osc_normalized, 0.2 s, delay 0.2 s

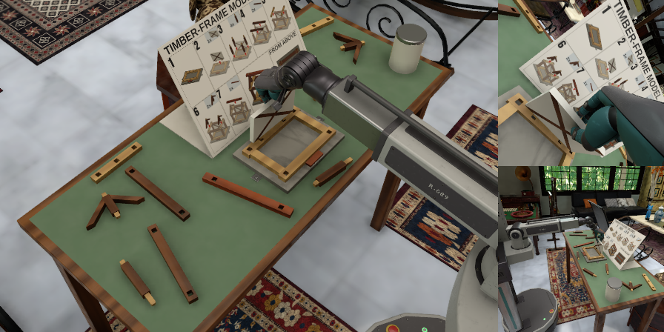R 722 -252 141, -9 -26 -96, 97 -24 -2, 9, tips 16 34 122, 24 59 122, 6 59 123, -8 29 64, -17 31 57. Base. Camera 311 738 1188, 27 -57 -78, -90 -44 0

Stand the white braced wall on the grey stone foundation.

[0.000, -0.005, -0.016, 0.000, 0.000, 0.000, 1.00, 0.000, -0.006, 0.003, 0.005, 0.007, 0.000, 0.000, 0.006, 0.000, 0.000, 0.000, 0.000, 0.001, -0.001, 0.007, 0.000, 0.000, 0.000]
